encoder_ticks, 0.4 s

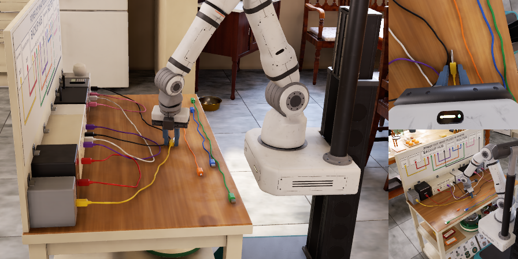R joints -13 19 129 -21 41 134, 432 32 775, -6 -25 -97, -97 25 0, 22. Torso joints 347. Base. Camera 555 1654 1471, -11 -92 -37, -99 11 3
1902,2264,3512,1813,2514,3572,22,347,0,0,2048

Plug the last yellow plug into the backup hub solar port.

1903,2264,3515,1811,2510,3574,0,347,0,0,2048
